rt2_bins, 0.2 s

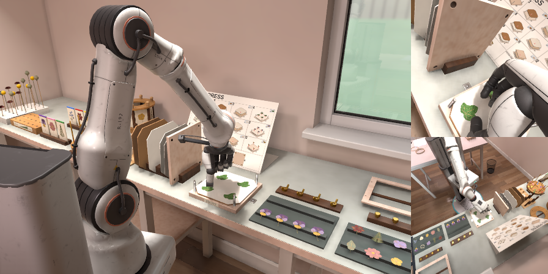R 521 -115 60, -4 7 -100, 98 20 -3, 26, tips 23 33 154, 23 100 156, 9 62 105, -14 57 94, -30 56 84. Base. Camera -459 -382 664, 88 25 -39, 26 -96 -2

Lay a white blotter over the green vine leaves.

0 128 127 132 129 138 101 206 128 128 128 128 128 128 128 128 128 128 128 128 128 128 128 128 128 128
